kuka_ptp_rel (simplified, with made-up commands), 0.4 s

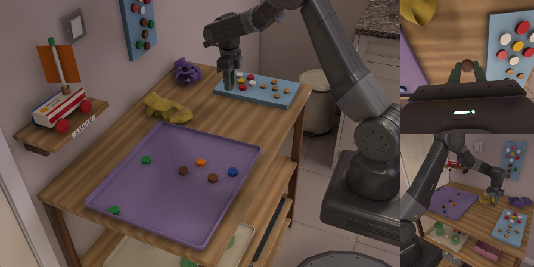R joints 18 50 68 0 63 -18, 603 -243 945, -1 1 -100, 0 -100 -1, 29. Torso joints 482. Base. Camera 60 966 1750, 39 -69 -61, -89 -45 -6

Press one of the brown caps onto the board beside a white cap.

PTP_REL {A1 8.99, A2 0.58, A3 -0.98, A4 -0.07, A5 0.40, A6 -8.96}
GRIP(0.0)
